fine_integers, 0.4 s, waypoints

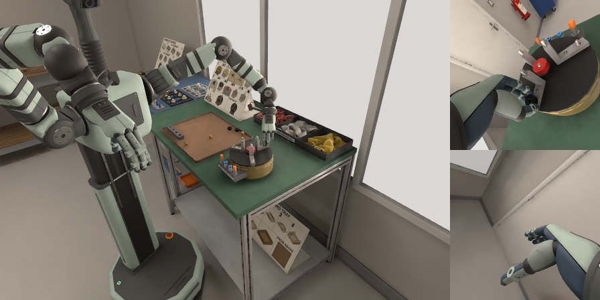R 525 -249 458, 0 0 -100, 100 0 0, 81, tips 13 -10 103, 18 89 104, 3 89 105, -11 90 102. L 459 429 107, 0 0 -100, -50 87 0, 14, tips 16 -24 104, 22 -53 106, 4 -49 104, -9 -36 47. Base. Camera 979 -505 762, -53 65 -54, 80 59 -7
52549,-24898,45779,-22208,-22208,39,8060,1254,-1027,10332,1775,8898,10428,331,8947,10526,-1055,8989,10218,45867,42897,10663,8148,-30325,-1,1431,1599,-2401,10427,2158,-5284,10581,409,-4901,10433,-858,-3582,4695,0,0,0

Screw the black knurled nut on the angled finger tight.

52500,-24876,45801,-22214,-22216,41,8060,1252,-1025,10333,1776,8897,10428,330,8946,10527,-1056,8988,10219,45806,42932,10658,7149,-30562,25,52,608,-4604,9527,1749,-3690,9964,457,-4074,9986,-855,-3578,4711,2,9,-3
